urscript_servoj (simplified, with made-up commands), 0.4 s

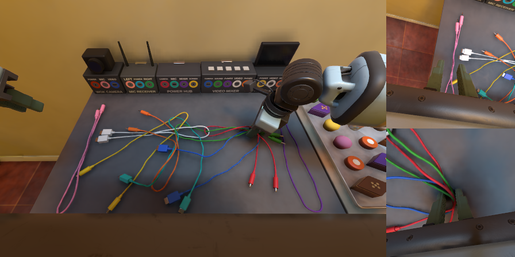R joints 117 50 -96 117 84 -74 7, 469 -187 16, 9 15 -98, 87 -49 0, 20. L joints 151 79 -101 132 -88 89 -127, 419 348 186, 35 0 -94, 1 -100 0, 25. Torso joints 386. Base. Head 0 55. Camera 194 0 427, 57 0 -82, 0 -100 0
right: servoj([2.0424, 0.8698, -1.6836, 2.0370, 1.4713, -1.2873, 0.1161])
right: rq_move(209)
left: servoj([2.6414, 1.3846, -1.7697, 2.3047, -1.5317, 1.5534, -2.2151])
left: rq_move(197)
set_torso([0.386])
set_base([0.000, 0.000, 0.0000])
set_head([0.0013, 0.9643])

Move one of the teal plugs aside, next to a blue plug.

right: servoj([2.1083, 0.8954, -1.6558, 2.0608, 1.5456, -1.3384, 0.1098])
left: servoj([2.6383, 1.3859, -1.7722, 2.3061, -1.5346, 1.5506, -2.2149])
set_torso([0.387])
set_base([0.000, 0.000, -0.0001])
set_head([0.0008, 0.9631])
